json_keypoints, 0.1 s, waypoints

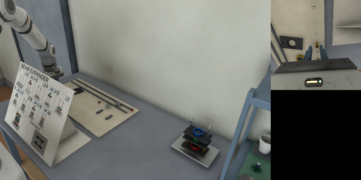R 529 405 66, -1 -1 -100, -100 1 1, 25. Base. Camera 93 -557 629, 65 57 -51, 66 -75 0
{"arm": {"points": [529.7, 406.6, 185.7, 551.8, 404.9, 65.6, 506.3, 405.6, 65.8]}, "base": [0.0, 0.0, 0.000]}

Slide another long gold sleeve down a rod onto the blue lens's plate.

{"arm": {"points": [530.2, 405.0, 185.9, 551.9, 404.7, 65.7, 506.4, 405.3, 66.1]}, "base": [-0.2, 0.1, -0.001]}
